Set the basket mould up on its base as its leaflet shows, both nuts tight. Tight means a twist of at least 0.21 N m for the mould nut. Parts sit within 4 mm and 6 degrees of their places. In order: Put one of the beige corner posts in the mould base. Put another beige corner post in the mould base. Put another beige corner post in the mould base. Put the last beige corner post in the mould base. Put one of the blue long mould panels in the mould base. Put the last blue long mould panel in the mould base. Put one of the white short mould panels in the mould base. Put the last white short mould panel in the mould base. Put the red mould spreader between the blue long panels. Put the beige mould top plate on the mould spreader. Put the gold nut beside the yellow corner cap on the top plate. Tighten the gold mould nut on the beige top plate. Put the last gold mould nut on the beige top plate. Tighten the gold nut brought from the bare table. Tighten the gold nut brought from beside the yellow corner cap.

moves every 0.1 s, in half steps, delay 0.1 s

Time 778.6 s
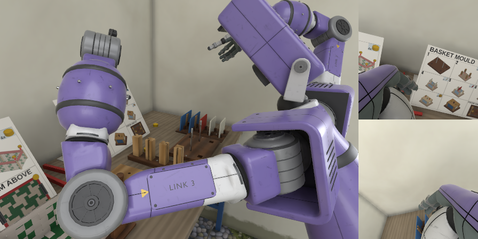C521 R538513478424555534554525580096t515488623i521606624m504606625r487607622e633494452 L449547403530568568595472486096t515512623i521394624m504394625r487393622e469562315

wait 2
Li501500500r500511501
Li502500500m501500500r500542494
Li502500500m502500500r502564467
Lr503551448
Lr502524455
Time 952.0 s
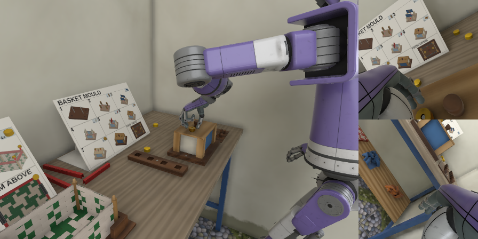C521 R650635467495593536405485526096t515488623i521606624m504606625r487607622e720540417 L517591466501600501599499485033t515478624i524429625m506429625r490459566e509521397

L500512500498472500500
L500504500498490500500
L500500500
hold
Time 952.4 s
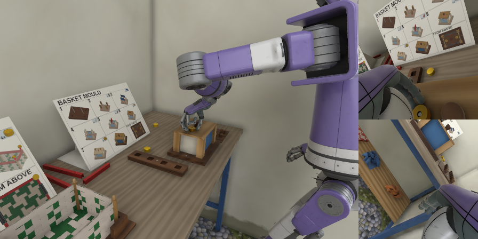C521 R650635467494593536405485526096t515488623i521606624m504606625r487607622e720540417 L518593466500600500599500511033t515478624i524429625m506429625r490459566e510524404

Lt500496500i500503500m501503500
Lt500495500i500505500m501505500
Lt500495500i500505500m500505500
Lt500498500i500505500m500505500
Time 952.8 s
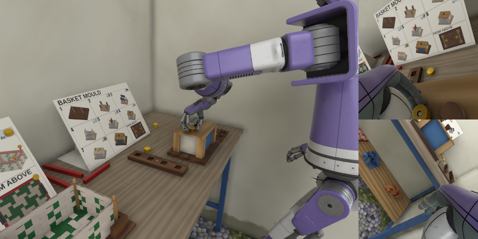C521 R650635467494593536405485526096t515488623i521606624m504606625r487607622e720540417 L518593466500600500599500511026t515474625i524433625m507434625r490459566e510524404

Lt500501500i500505500m500505500
Li500505500m500501500
Lt500491498i500503499m500503499
Lt502478494i499507497m499507496r500500498
Lt503469489i498512495m499512494r500500497
Lt501478493i498509497m499509496
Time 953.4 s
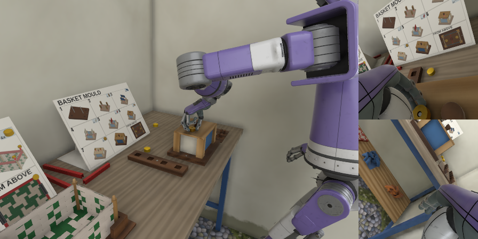C521 R650635467494593536405485526096t515488623i521606624m504606625r487607622e720540417 L518593466500600500599500511021t516472624i524436625m506436625r490459565e510524404

L498500500500502500500r500500497
L498498500500510500500t501480494r500500497
L498498500500520500500
L498500500500530500500t501477492i499511497m500511496r500499497
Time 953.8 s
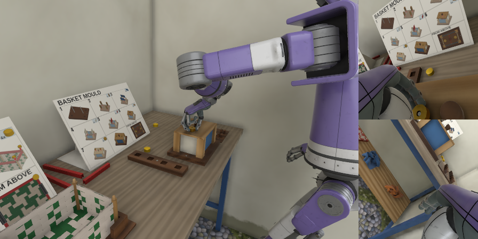C521 R650635467494593536405485526096t515488623i521606624m504606625r487607622e720540417 L518593466500600499600500506021t516472624i523436625m505436625r490459561e510523403

L498500500500538500500t501474491i499512496m500512495
L500498500500542500500t501471489i498514495m500513495r500499497
L500498500502542500500t500471489m500512495
L500500500502540500500r500499498e494482466
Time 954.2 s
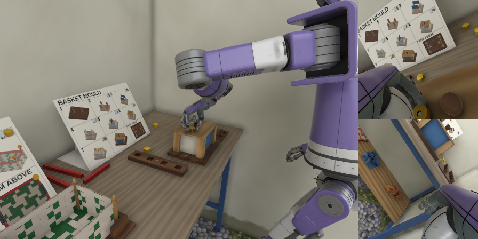C521 R650635467494593536405485526096t515488623i521606624m504606625r487607622e720540417 L518593466500600499598500480020t517472624i524436625m505437625r490458558e509521396

L498500500500540500500
L498498500500542500500
L498500500500542500500
L500500500500542500500
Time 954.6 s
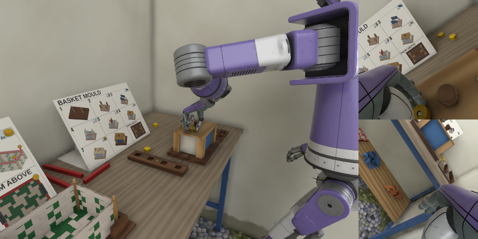C521 R650635467494593536405485526096t515488623i521606624m504606625r487607622e720540417 L518593466500600500588500453020t518472624i523436625m505437625r490457556e508518389

L500498500500540500500t496472489
L500498500500542498500
L500498500500542498500e500482469
L500498502502542500500
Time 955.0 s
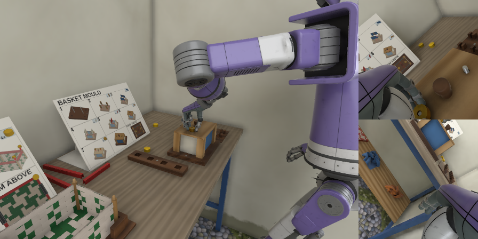C521 R650635467494593536405485526096t515488623i521606624m504606625r487607622e720540417 L518593466500600499571499430020t519472624i523435625m505437625r490457556e508516383

L500498502502540500500t494472489
L504498503500530500500
L503498505500520500500i499517494m501508496
L504498503500516498500
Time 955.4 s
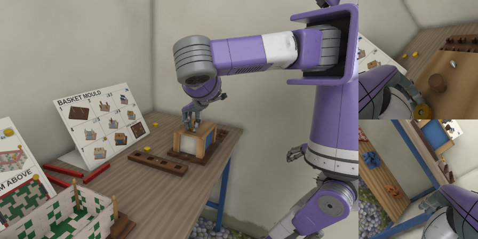C521 R650635467494593536405485526096t515488623i521606624m504606625r487607622e720540417 L517593465499600500554500416019t515471624i523435625m505439624r490457556e508514379

L504498503500514498500
L506498503500514500500
L507498505500516500500
L507498505500516498500
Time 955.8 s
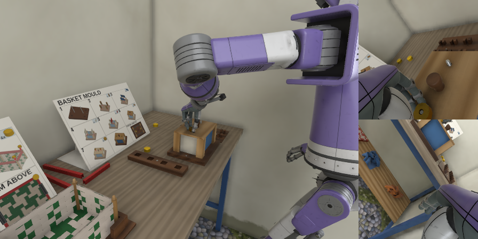C521 R650635467495593536405485526096t515488623i521606624m504606625r487607622e720540417 L517593465499600499545500411019t515471624i525435625m506439624r490457556e508513378

L507498503500516498500
L507498503500516498500
L507498503500516500500
L507498503500516500500
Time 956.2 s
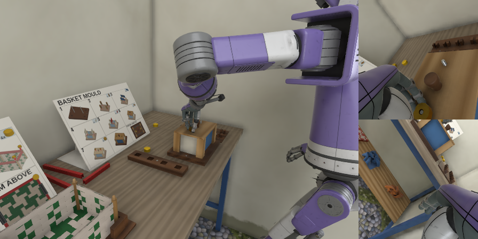C521 R650635467495593536405485526096t515488623i521606624m504606625r487607622e720540417 L517593465500600499537500407019t515471624i525435625m506439624r490457556e508512377

L507498503500514498500
L507498503500512498500t500473490m500507497
L507498503500510498500
L507498503500510498500
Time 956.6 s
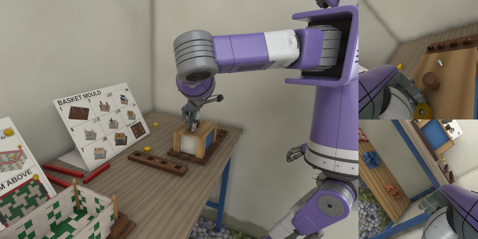C521 R650635467495593536405485526096t515488623i521606624m504606625r487607622e720540417 L516593465499600500529500404019t515471624i525434625m506440624r490457556e509511376

L507500503500510498500
L509500504500510500500e499490506
L502500500500498500500
hold
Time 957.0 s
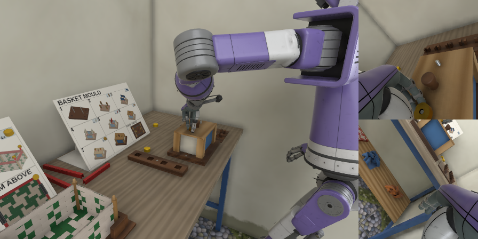C521 R650635467494593536405485526096t515488623i521606624m504606625r487607622e720540417 L516593465499600500524500403019t516471624i525434625m506440624r490457556e509510376

hold
hold
hold
L502500502500506500500
L502498502500512500500
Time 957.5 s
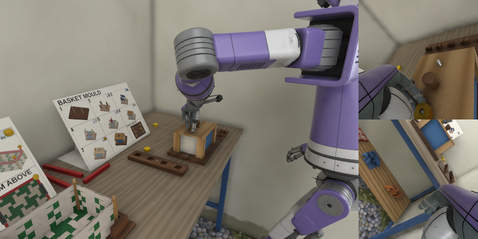C521 R650635467494593536405485526096t515488623i521606624m504606625r487607622e720540417 L516593465500600500527500404019t516471624i525434625m507440624r490457556e509510376

L502500502500516500500
L504500503500518500500
L504500501500518500500t497472489i497518494m499505498
L504500501500516500500
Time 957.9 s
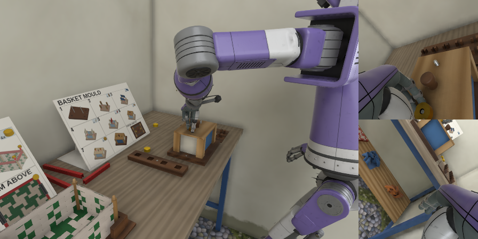C521 R650635467494593536405485526096t515488623i521606624m504606625r487607622e720540417 L516593465499600500517500401019t518471624i525434625m507441624r490457556e508509377

hold
hold
L502500502
hold
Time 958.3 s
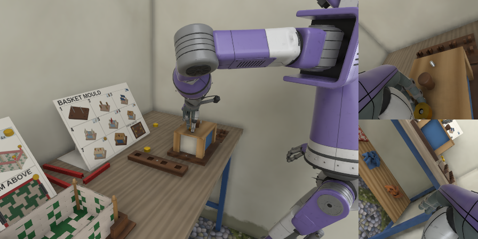C521 R650635467494593536405485526096t515488623i521606624m504606625r487607622e720540417 L516593465499600500512500401019t518471624i525434626m505440624r490457556e508509377

Lt496479493i497515495m501504498
Lt498493498i499505499m500501499
Lt500501500i500499500m500499500
Lt500501500i500499500
Lt500501500i500498500m500498500
L500500500t499501500i500497500m500497500
Lt499504500i500494500m500492501r500501501
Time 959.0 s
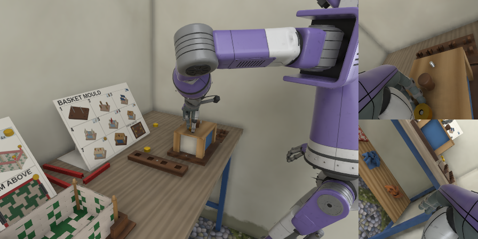C521 R650635467494593536405485526096t515488623i521606624m504606625r487607622e720540417 L517593466499600500512500401025t518474624i525431626m505437624r490457556e508508377

Lt498505500i499497500m501490501r500501505
Lt497503500r500502506
Lt498501500m501497500r500502506
Lr500501505
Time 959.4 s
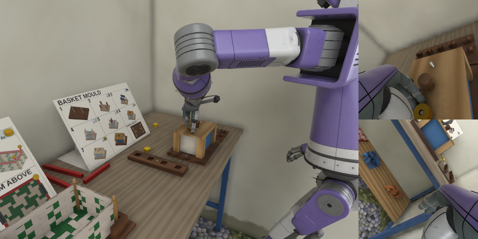C521 R650635467494593536405485526096t515488623i521606624m504606625r487607622e720540417 L517593466499600500512500401035t516478624i524428626m506428625r490460562e508508377

Li500501500
Lr500500502
Lr500500501
hold
Lt500499500
L500498500
L500496500
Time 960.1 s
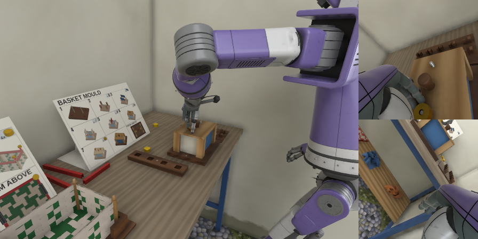C521 R650635467494593536405485526096t515488623i521606624m504606625r487607622e720540417 L517593466499600500512500401034t516478624i524429626m506428625r490460566e508508377

L500492500
L500488500500498500500
L502484498500484500500
L502484498500464500500
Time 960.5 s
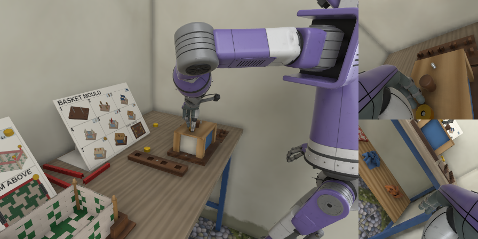C521 R650635467494593536405485526096t515488623i521606624m504606625r487607622e720540417 L517591466499600500516500401034t516477624i524429626m506428625r490460566e509508376

L504488499498436500500
L504494501500414500500
L504504503502400500500
L504514503502404500500e495532572
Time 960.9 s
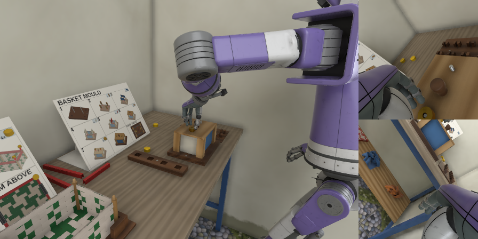C521 R650635467494593536405485526096t515488623i521606624m504606625r487607622e720540417 L517590465500600500565500424034t516477624i524429626m506428625r490460566e508514380

L504518503500422500500e497526573
L502520502500446502500
L502512500500470502500
L500506500
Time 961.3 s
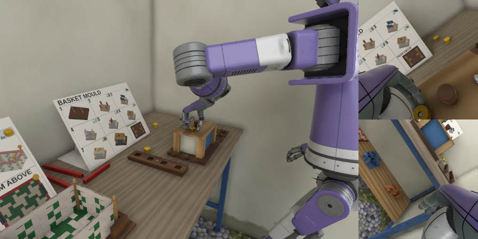C521 R650635467494593536405485526096t515488623i521606624m504606625r487607622e720540417 L518593466500600500591500457034t516477624i524429626m506428625r490460566e508519391

hold
hold
Lt499497500i500504500m500502500
Lt499495500i500506500m500505500
Li500506500
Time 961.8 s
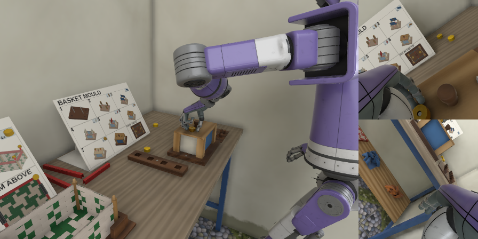C521 R650635467494593536405485526096t515488623i521606624m504606625r487607622e720540417 L518593466500600500591500458031t515476624i524431626m506429625r490460566e508519392

Lt500495500i500506500m500505500
Lt501500500i499501500m500505500
Lt500499500i499503499m500501500
Lt501488497i499507498m500504498r500500499
Lt502477493i498513496m500509496r500500497
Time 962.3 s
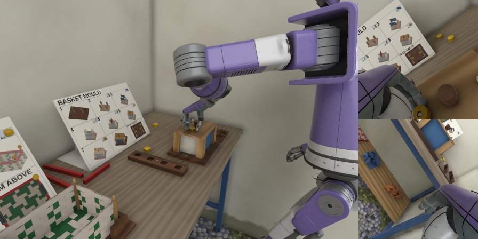C521 R650635467494593536405485526096t515488623i521606624m504606625r487607622e720540417 L518593466500600500591500458023t515473625i524435626m506434625r490460566e508519392

hold
L500500500500510500500m500510496r500500497
L500500500500520500500r500500497
L500500500500530500500
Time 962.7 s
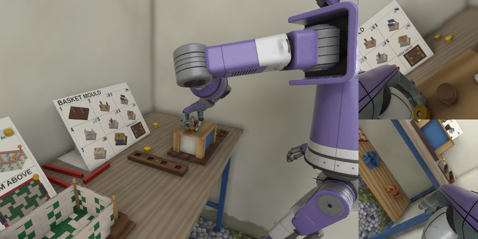C521 R650635467494593536405485526096t515488623i521606624m504606625r487607622e720540417 L518593466500600500588500452021t516471624i524436626m506435625r490460562e508518390

L500500500500536498500r500500497
L500500500500540498500t500478492i498512496r500499497
L500500498500540500500t499476492i498513496m499510496
L500500498500540500500t499474490i498514495m499511495r500499498e501482474
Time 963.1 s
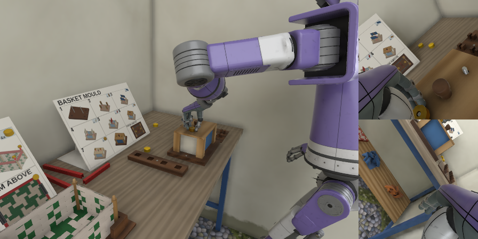C521 R650635467494593536405485526096t515488623i521606624m504606625r487607622e720540417 L518593466500600500572500430020t518470624i523437625m506435625r490459558e508516383

L500500500500540500500t498472489i498516495m500513495r500499498
L498500500500534500500t496473489
L498500500500524500500r500499499
L500500500500514500500t493473489m500511495r500499499
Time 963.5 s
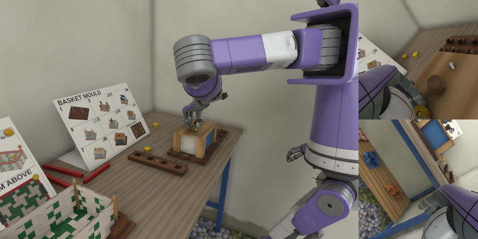C521 R650635467494593536405485526096t515488623i521606624m504606625r487607622e720540417 L518593466500600500554500416018t522470624i523436626m506437624r490458556e508514380

hold
Lt490473489m500511496
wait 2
L500500500500508500500t489473489
L500500500500514500500
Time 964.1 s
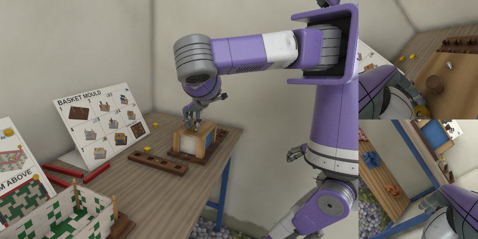C521 R650635467494593536405485526096t515488623i521606624m504606625r487607622e720540417 L518593466500600500551500414018t521470624i523436626m506436625r490457555e508514379

L498500498500516500500t488473488
L498500498500516500500t488473489i498514495m500512495
L496500497500516500500
L496500497500516500500t487474489i498512496m501514494
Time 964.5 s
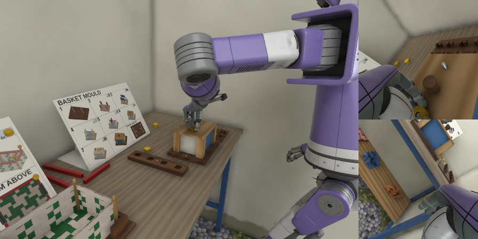C521 R651635467494593536405484526096t515488623i521606624m504606625r487607622e720540417 L518593466500600500542500409017t520469624i524439625m505435625r490457555e508513378

hold
hold
Lt487475489i498509496
hold
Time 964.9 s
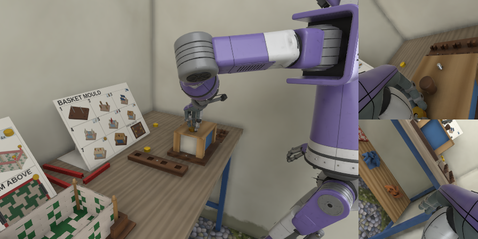C521 R651635467494593536405484526096t515488623i521606624m504606625r487607622e720540417 L519593466500600501538500407015t517468624i523443624m507434625r490457555e508513378

L487500495498502500500i499505498m499516493
L487498495498506500500
L487498495500512502500
L487500495500520502500
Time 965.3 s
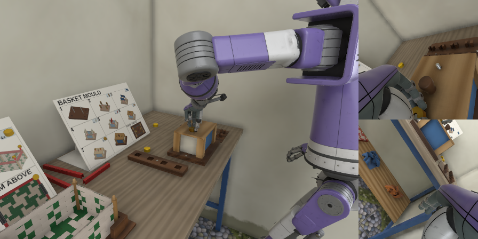C521 R651635467494593536405484526096t515488623i521606624m504606625r487607622e720540417 L520593466501600500533500406015t517468623i524442624m507434625r490457555e508512377

L487500495500526502500
L486500497500530502500
L486498497500530502500
L484498497500528502500
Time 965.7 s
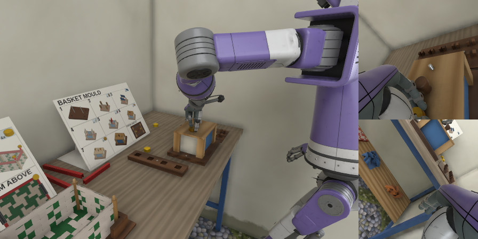C521 R651635467494593536405484526096t515488623i521606624m504606625r487607622e720540417 L520593466501600500515500401013t519466623i523443624m507434625r490457555e508510377

L484498499500524502500
Lt487479490i500503499m499517492
hold
Lt498475490i498510496m499516494
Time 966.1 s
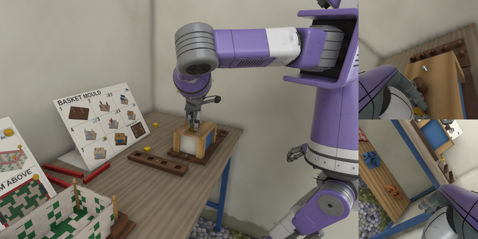C521 R651635467494593536405484526096t515488623i521606624m504606625r487607622e720540417 L520593466501600500504500400011t520465623i524444624m506434625r490457555e508508377

hold
L498502500500500500500
Lt495480491i498510497m500517494
hold
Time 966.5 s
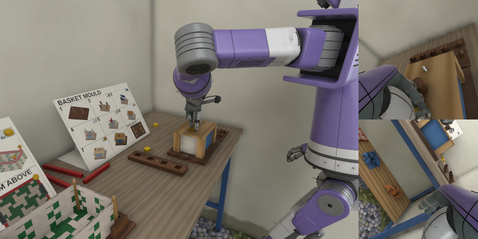C521 R651635467494593536405484526096t515488623i521606624m504606625r487607622e720540417 L520593466501600501504501400002t525458621i523447623m505435625r490457555e508508378

hold
L500500500500500500500t494480491i498509496m500517493
hold
hold
Lm499517493
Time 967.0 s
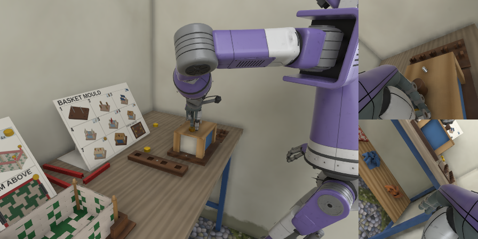C521 R650635467494593536405485526096t515488623i521606624m504606625r487607622e720540417 L521593467501600501503501400000t524456621i524447624m507438625r490457555e508509378

Li497511496
Lt496485492m498515494
hold
Lt496488493i498511496m499514494
Lt495499497i499502498m500506496r500501503
Lt493517502i501489501m500495499r500501505
